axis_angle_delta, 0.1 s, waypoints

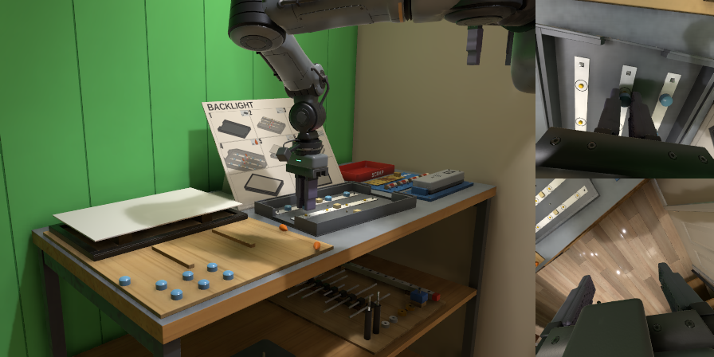R 319 -54 369, 0 0 -100, 0 -100 0, 94. L 466 316 37, 0 0 -100, 94 34 0, 17. Base. Camera -516 736 342, 93 -31 -22, -31 -95 0

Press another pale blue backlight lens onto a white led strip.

right position: 0.0 0.0 0.0
left position: 0.0 -0.1 -1.1; rotation: 0.15 -0.94 0.31 0.4; gripper: 0.0
base: 0.0 0.0 0.0
